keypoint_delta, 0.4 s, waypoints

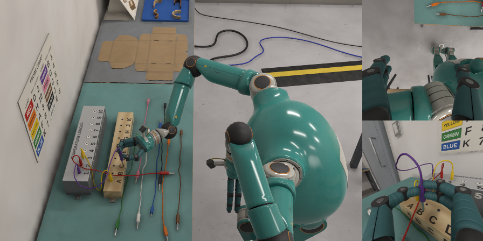R -238 1317 1198, -81 0 -59, -59 6 81, 5, tips 0 -13 129, 12 9 132, -12 10 131. L 160 1099 862, 0 100 0, 4 0 100, 126, tips 0 75 145, 12 -74 147, -12 -74 147. Base. Camera 1449, 0 69 73, 100 0 0

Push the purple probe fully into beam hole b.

R467519472492501509499498502t500516490i500483488m500486491 L500500500 B500500500
